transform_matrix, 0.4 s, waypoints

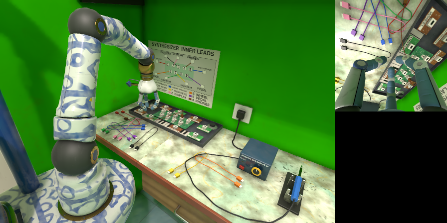R 475 223 1003, 4 3 -100, 99 10 5, 25, tips 0 -20 146, 18 10 147, -18 10 147. Base. Camera -34 -445 1427, 61 63 -47, 73 -68 3
matrix: -0.105 0.994 0.043 0.475 0.994 0.104 0.028 0.223 0.023 0.045 -0.999 1.003; gripper: 0.025; thumb: 0.000 -0.020 0.146; index: 0.018 0.010 0.147; middle: -0.018 0.010 0.147
base: 0.000 0.000 0.000

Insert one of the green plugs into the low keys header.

matrix: -0.084 0.918 -0.387 0.359 0.996 0.084 -0.017 0.296 0.016 -0.387 -0.922 0.981; gripper: 0.020; thumb: 0.000 -0.018 0.146; index: 0.015 0.009 0.147; middle: -0.016 0.009 0.147
